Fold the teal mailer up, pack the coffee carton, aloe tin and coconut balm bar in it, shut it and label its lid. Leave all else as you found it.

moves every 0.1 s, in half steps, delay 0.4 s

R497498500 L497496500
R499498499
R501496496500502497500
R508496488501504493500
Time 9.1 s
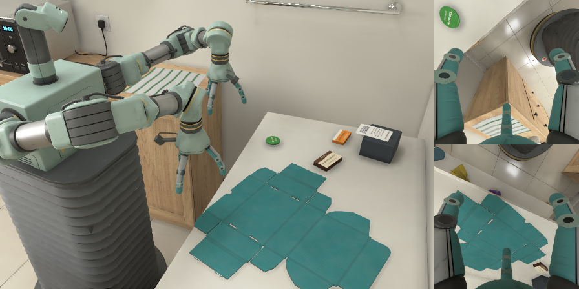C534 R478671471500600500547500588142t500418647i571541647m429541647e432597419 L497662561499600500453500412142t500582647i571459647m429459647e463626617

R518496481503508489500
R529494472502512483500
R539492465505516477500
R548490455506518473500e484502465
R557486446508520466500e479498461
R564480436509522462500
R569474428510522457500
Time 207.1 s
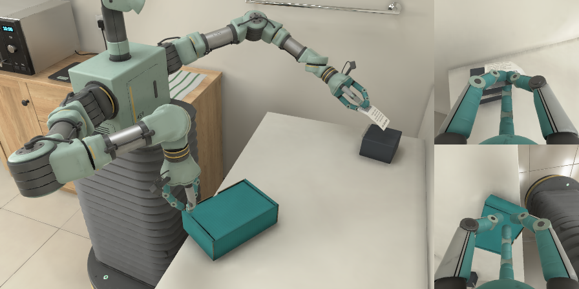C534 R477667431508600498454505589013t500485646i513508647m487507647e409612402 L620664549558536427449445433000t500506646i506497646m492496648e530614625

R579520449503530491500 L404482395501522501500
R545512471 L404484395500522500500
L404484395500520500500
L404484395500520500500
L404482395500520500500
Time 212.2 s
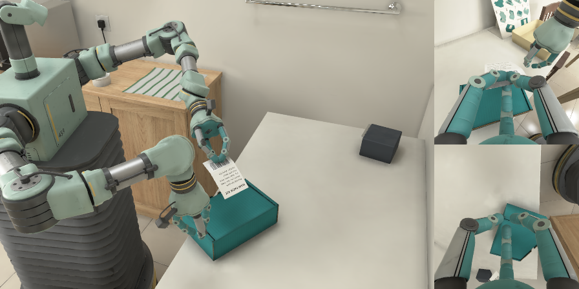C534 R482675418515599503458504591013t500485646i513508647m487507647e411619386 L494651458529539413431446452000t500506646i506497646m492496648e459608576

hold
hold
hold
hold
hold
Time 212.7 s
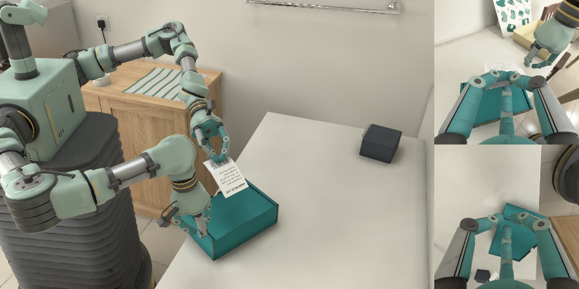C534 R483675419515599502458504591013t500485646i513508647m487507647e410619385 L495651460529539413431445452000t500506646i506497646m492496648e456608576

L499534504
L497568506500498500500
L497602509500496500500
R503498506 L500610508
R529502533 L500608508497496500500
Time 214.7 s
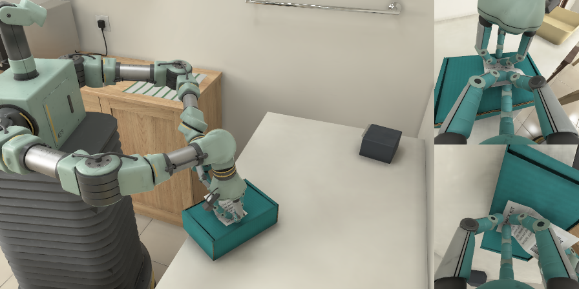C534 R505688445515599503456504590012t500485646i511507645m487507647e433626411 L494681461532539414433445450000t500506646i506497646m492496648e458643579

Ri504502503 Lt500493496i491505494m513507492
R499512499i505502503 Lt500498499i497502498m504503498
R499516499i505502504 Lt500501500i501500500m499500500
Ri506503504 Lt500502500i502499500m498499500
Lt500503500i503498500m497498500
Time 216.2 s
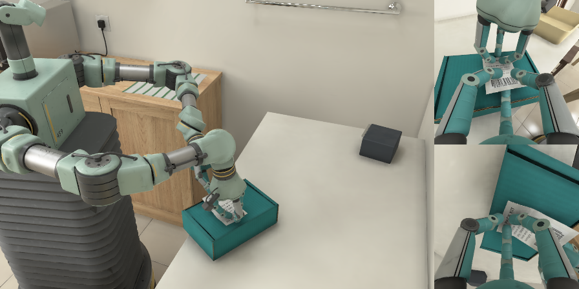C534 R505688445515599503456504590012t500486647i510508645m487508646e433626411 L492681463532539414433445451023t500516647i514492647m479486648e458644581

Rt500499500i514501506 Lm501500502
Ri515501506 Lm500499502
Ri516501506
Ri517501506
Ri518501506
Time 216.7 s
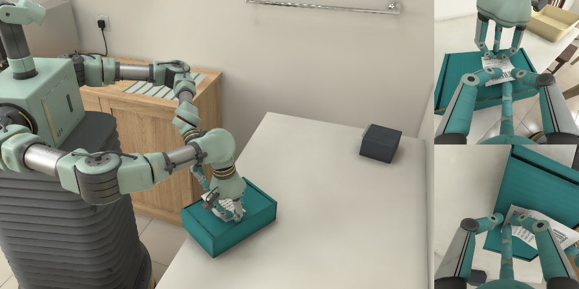C534 R505688446516599503456505590012t500485647i509509646m487508646e434626411 L489680468532539414433445451018t500517647i515492647m485492645e456646587

Ri518501506
Ri519501506 L500498497
Rt500501500i519501506 L501500493
Ri520501506
Ri520501506
Ri521501506
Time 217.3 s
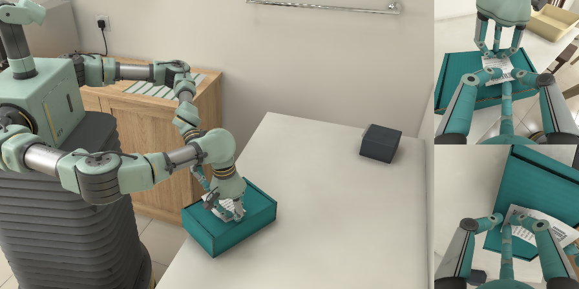C534 R505688446516599503456504590013t500484647i510508646m487508646e434626411 L489680468532539414433445451018t500517647i515492647m485492647e456646587

hold
Ri522501506
hold
Ri523501507 L493494510
L481478546500498500500
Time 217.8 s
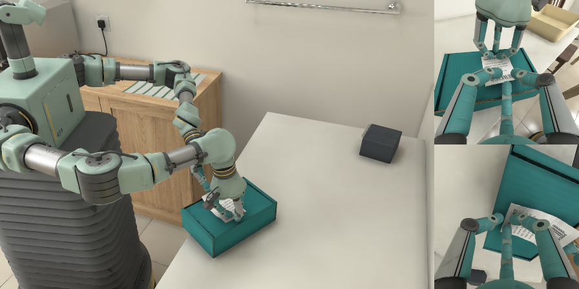C534 R505688446516599503456504590012t500485647i510508646m487508646e434626411 L489680467532539414433445451018t500517647i515492647m485492647e456646586

R493512496i523501507 L481460581
R489496512499498501500i524500507 L504444600
R481482529 L535434602
R464482549i522503506 L563430596
R455492559500498500500i515506504 L571432585
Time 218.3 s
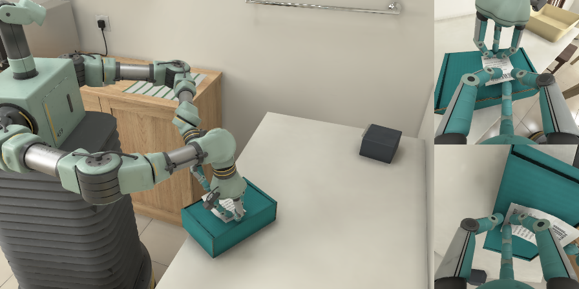C534 R505688446516599503456504590013t500485647i511508646m487508646e434626411 L488680469532539414433445450018t500517647i515492647m485492647e456646588

R459510552i507506501 L554448560500498500500
R470524535i500505500 L531468535
R483524517i496505499
Ri495507500
Ri494510501
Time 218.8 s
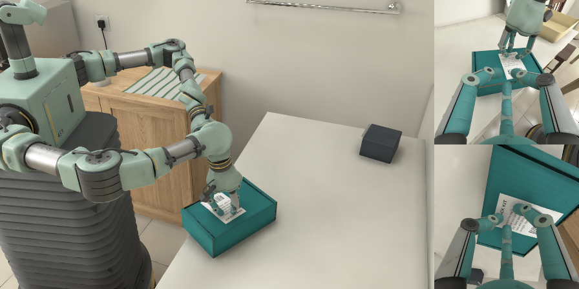C534 R501686453515599503455505589024t500485647i531504651m487508646e433625411 L496667489532539414433445450018t500517647i515492647m485492647e451623604

R496510507i493510502
R489492514i494510502
R478480526i496509502
R467480540
R462492546i497501500
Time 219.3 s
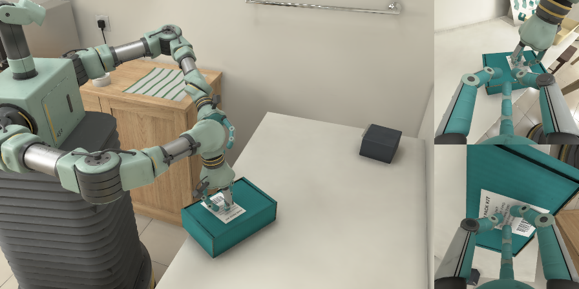C534 R498688456515599503455505589019t500485647i523501647m487508646e434626411 L499665492533539414433445450018t500517647i515492647m485492647e451619604

R467512538i497497498
R479524525
R490520510i499497499
hold
hold
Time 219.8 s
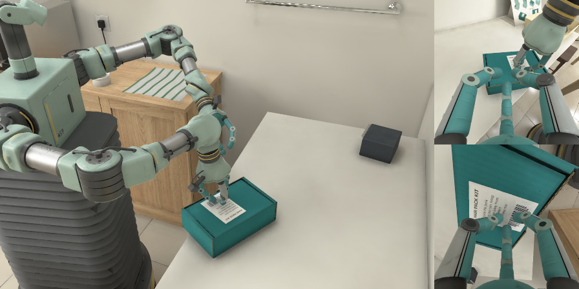C534 R495686461515599503455505589017t500485647i515511648m487508646e434624412 L499665493533539414434445449018t500517647i515492647m485492647e450619604

R497496497
R490466493
R477434484
R450416469 L496496499
R424416455
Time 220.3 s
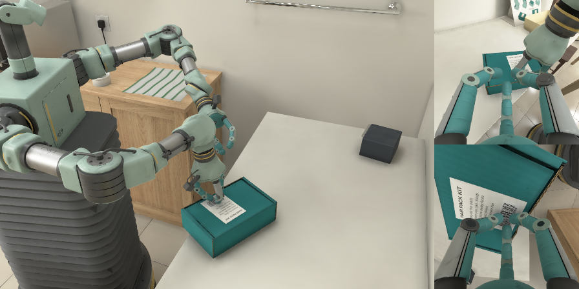C534 R492689465515599503455505589013t500485647i512507646m487508646e434626412 L499665493533539414433445449018t500517647i515492647m485492647e451619604

R407424444
R401430439
R398434436
R407440441
R434458462
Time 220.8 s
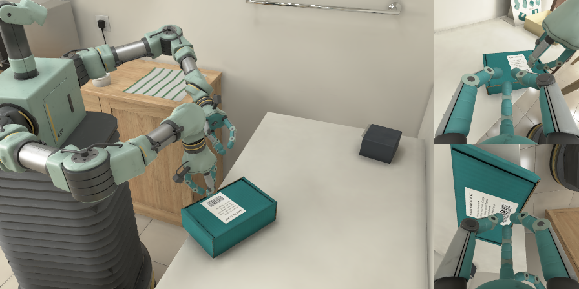C534 R485677460516599503455505589014t500485647i513507647m487508646e430620406 L499665493533539414433445449018t500517647i515492647m485492647e450619604

R464476480
hold
R496496499
hold
hold
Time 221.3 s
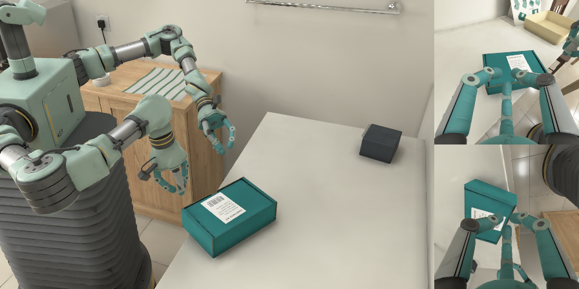C534 R468666449516599503455505589014t500485647i513507647m487508646e416613392 L499665492533539414433445449018t500517647i515492647m485492647e450619604

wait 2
R497498500 L494498500
L493498502
hold
R497498500
hold
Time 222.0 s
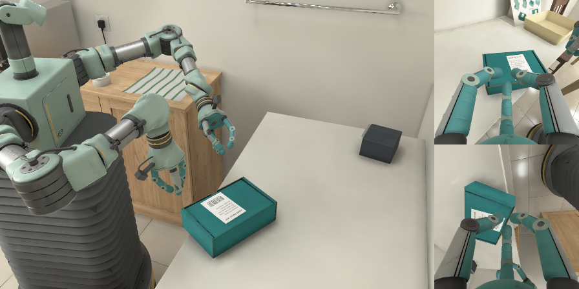C534 R467665448515599503455504589014t500485647i513507647m487508646e415612391 L499665492533539414433445449018t500517647i515492647m485492647e451619604

hold
hold
hold
hold
hold
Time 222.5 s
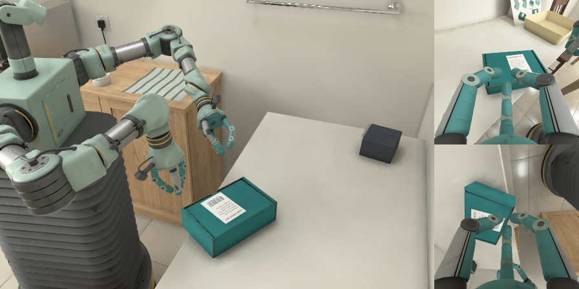C534 R467666448515599503455504589014t500485647i513507647m487508646e415612391 L498665493533539414434445449018t500517647i515492647m485492647e450619604

hold
hold
hold
hold
hold
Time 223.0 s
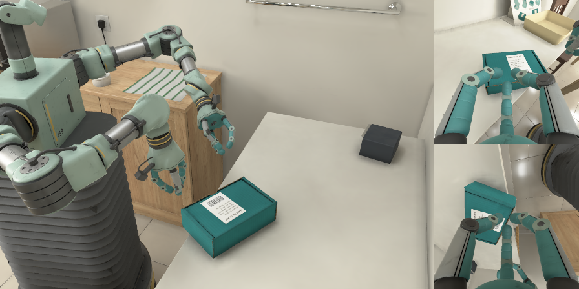C534 R467666448515599503455504589014t500485647i513507647m487508646e415612391 L498665493533539414434445449018t500517647i515492647m485492647e450619604

done
